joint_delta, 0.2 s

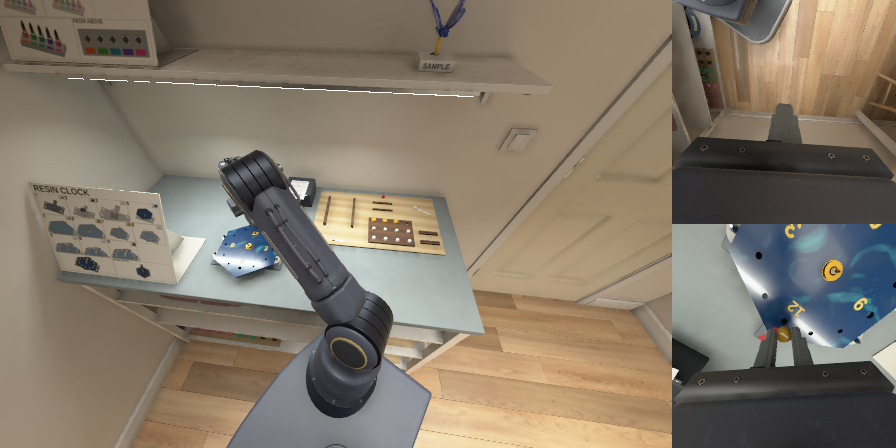R joints -8 52 -38 65 11 64 -5, 591 -336 71, 0 0 -100, 26 97 0, 19. L joints 61 -33 12 120 -6 76 -21, 171 380 251, 1 0 -100, -48 88 0, 0. Torso joints 535. Base. Head -54 49. Camera 19 -63 686, 39 -53 -75, -81 -59 0

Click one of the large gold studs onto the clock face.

R496497500517500486500481 B500500500 E501500
